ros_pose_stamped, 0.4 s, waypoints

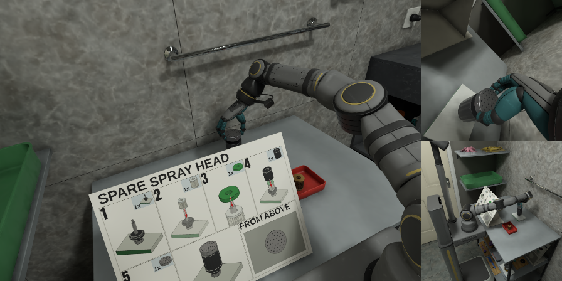R 624 37 137, 3 -1 -100, 19 98 -1, 46, tips 13 9 104, 18 68 105, 3 68 105. Base. Camera 4 336 575, 79 -28 -55, -40 -91 -10
pose: {position: {x: 0.6237, y: 0.0370, z: 0.1369}, orientation: {x: 0.094, y: 0.995, z: -0.006, w: 0.016}}
gripper: {position: 0.0464}
thumb: {thumb_x: 0.0128, thumb_y: 0.0091, thumb_z: 0.1044}
index: {index_x: 0.0182, index_y: 0.0681, index_z: 0.1051}
middle: {middle_x: 0.0032, middle_y: 0.0681, middle_z: 0.1051}
base: {forward: 0.0000, left: 0.0000, turn_left: 0.000}

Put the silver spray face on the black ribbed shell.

pose: {position: {x: 0.6235, y: 0.0362, z: 0.1282}, orientation: {x: 0.094, y: 0.995, z: -0.006, w: 0.016}}
gripper: {position: 0.0313}
thumb: {thumb_x: 0.0128, thumb_y: 0.0261, thumb_z: 0.1024}
index: {index_x: 0.0176, index_y: 0.0592, index_z: 0.1041}
middle: {middle_x: 0.0033, middle_y: 0.0603, middle_z: 0.1044}
base: {forward: 0.0000, left: -0.0002, turn_left: 0.000}
